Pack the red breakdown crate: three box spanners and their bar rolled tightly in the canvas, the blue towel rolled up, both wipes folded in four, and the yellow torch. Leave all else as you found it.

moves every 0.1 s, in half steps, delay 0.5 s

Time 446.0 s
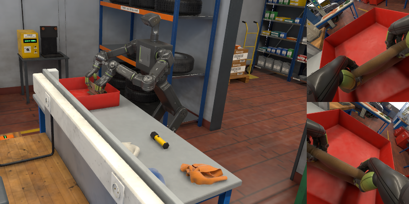C521 R401690801520598493417513446007t515540622i522564625m504559624r488557622l473559609e405652894 L423689769502598522583487554008t516462623i521439625m505440624r487438621l472440610e507653733

R512512508508500488500 L511510507507500487500i499512496
R509512505508500488500 L509512505508500488500
R509514505508500488500 L508514504508500488500m500504499
R504514502508500488500m500497499 L503514500508500488500
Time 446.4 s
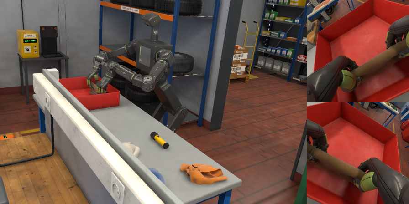C521 R405693804530595499419525447007t515540622i522564625m504559624r488557622l473559609e406653893 L426692771510595528581476553008t516462623i522439625m505440624r487438621l472440610e507654733

R500514500507500489500 L500510500507500489500
L500506500
R503502503500498497500 Lt501483493
hold
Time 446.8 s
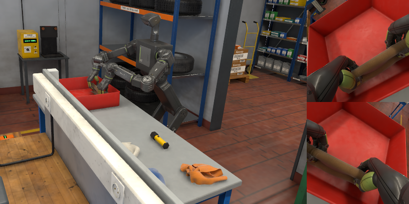C521 R407695805538593504421534449006t515540622i522564625m504559624r488557622l473559609e406654892 L428694773519593533579466551007t516461623i521439625m505440624r487438621l472440610e506655734

R503500503500500500500
hold
R501500502502500499500 L500498500502500499500
R500500500503500495500 L500498500503500495500
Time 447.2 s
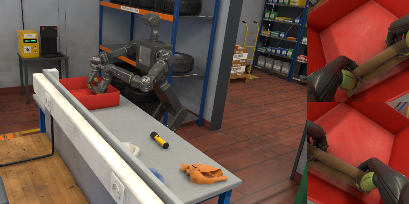C521 R407697805544589508424542450006t516540622i522564625m504558624r488557622l473559609e406654890 L429697773525589537576458549006t516460623i521439625m504440624r487438621l472440610e504655735

R499500498506500492500t501512495i499488497m500498499 L499498498505500491500t500487495i499510497m500503499
R499500498506498492500t501510496i499489497m500499499 L497498500505498491500t500490497i499508498r500500501
R500500500505500493500t501508498i499490498r500501500 L497500500506498492500t500492497i499507498m500502499
R500498500504500492500t500501500i499493499m500502500r500503500l500503500 L499498498505500493500t500499500i500504499m500501500l501499500
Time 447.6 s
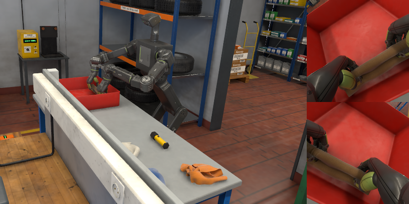C521 R408697805545589508424543450006t516540622i522564625m504558624r488557622l473559609e406654890 L429697773525589537576458549006t516460623i521439625m504440624r487438621l472440610e504655735

R500498500505500491500t499491502i500499500m500506501r500508500l500507500 L499496498504500492500t499508501i500498500m500496501r500497500l501493500
R499498498506500492500m500504502r500505500l500505500 L497496500505500491500m500498501r500499500l501496500
R499498498505500493500t499486501i500505499m500508501r500509500l500508500 L499498498505500493500t499514501i500492500m500491500r500494500l501492499
R499498498503500495500t500493501i500503500m500503501r500503500l500503500 L499498498503500495500t499509501i500496500m499495500r500498500l500497500
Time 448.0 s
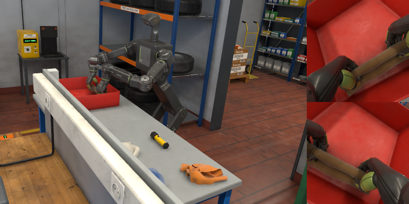C521 R407698805549586512427548452006t516540622i521564625m504558624r488557622l473559609e406654887 L428697773530586540573452548007t516461623i521438625m504440625r487438621l472440610e502655736

R499496498503500495500t500492500i500507499m500506499r500507500l500507500 L500496500503500495500t500512500i500492499m499491499r500494500l500493500
R500496500503500495500t500499500i500501500m500501500r500501500l500502500 L500496500502500496500t500502500i500499500m500499500r500499500l500498500
R500498500t500496500i500504500m500505500r500505500l500506500 L500498500502500496500t500503500i500496500m500497500r500495500l500494500
R497498500t500499500i500500501m500502500r500502500l500502500 L500498500t500499500i500499500
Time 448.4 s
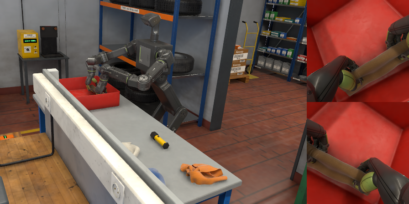C521 R407698805555582515430556455017t515532624i521565626m504563625r488563622l473565609e406653884 L428697772536582545570444545017t515468624i521436626m504437626r487436622l472435610e500654738

R499496498500500500500t500496500i500504500m500505500r500505500l500505500 L500498500t500502500i500497500m500497500r501495500l500495500
R500496500502500499500t500499500i499500500m500501500r500501500l500501500 L500498500500500500500t500500499i500499500m500499500r500499500l500499500
Rt500496500i500504500m500504500r500504500l500505500 L500496500t500503500i500497500m500497500r500497500l500497500
R500496500t501499500i500501500m500501500r500501500l500501500 L500496500502500499500t500501500i500499500m500499500r500499500l500499500
